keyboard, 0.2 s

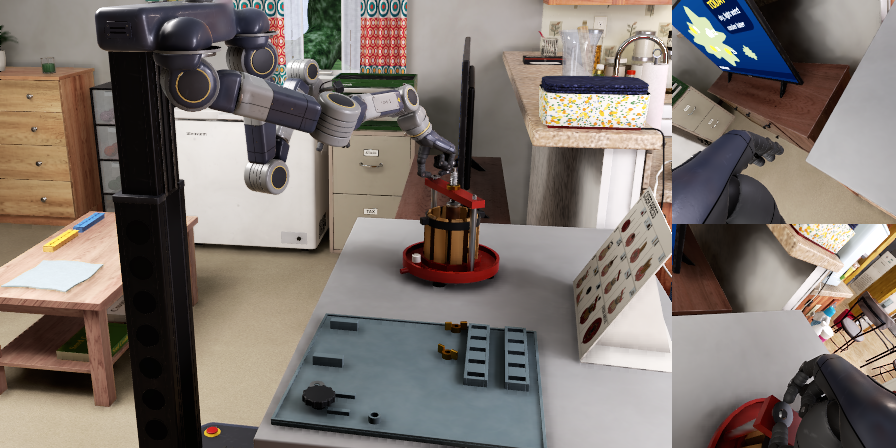R 250 497 1844, 0 100 0, 92 0 39, 12, tips 17 27 107, 18 64 108, 6 45 64, -10 43 57, -22 42 52. L -11 461 2078, -2 100 -9, -63 -9 -77, 96, tips 15 12 123, 21 -106 124, 4 -106 125, -13 -107 122, -28 -104 102. Base. Camera 715, 0 32 95, 100 1 0

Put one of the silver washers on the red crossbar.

R> f1 x12
